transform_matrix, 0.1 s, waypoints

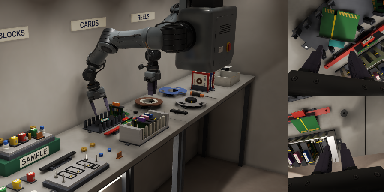R 361 -160 1032, 0 1 -100, -1 -100 -1, 24. L 546 61 953, -27 -12 -96, -68 -68 28, 60. Base. Camera -682 1680 1626, 49 -82 -28, -86 -52 1
right matrix: 1.000 -0.006 0.001 0.361 -0.006 -1.000 0.006 -0.160 0.001 -0.006 -1.000 1.032; gripper: 0.024
left matrix: 0.681 -0.680 -0.270 0.546 -0.724 -0.679 -0.117 0.061 -0.104 0.275 -0.956 0.953; gripper: 0.060
base: 0.000 0.000 0.000

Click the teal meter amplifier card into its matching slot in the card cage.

right matrix: 1.000 0.003 -0.001 0.361 0.003 -1.000 0.012 -0.159 -0.001 -0.012 -1.000 1.032
left matrix: 0.682 -0.680 -0.270 0.537 -0.724 -0.680 -0.116 0.057 -0.105 0.274 -0.956 0.923
